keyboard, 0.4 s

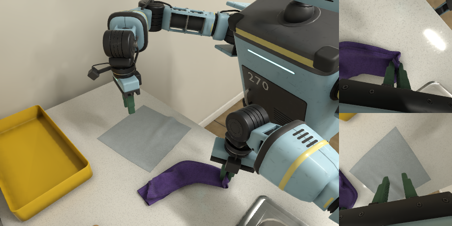R -131 438 564, 0 100 0, -47 0 88, 30. L 158 538 371, -6 100 2, 95 7 -31, 7. Base. Camera 1463, 0 64 77, 100 0 0

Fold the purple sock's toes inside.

L> a7 r23 w3 q3 l4
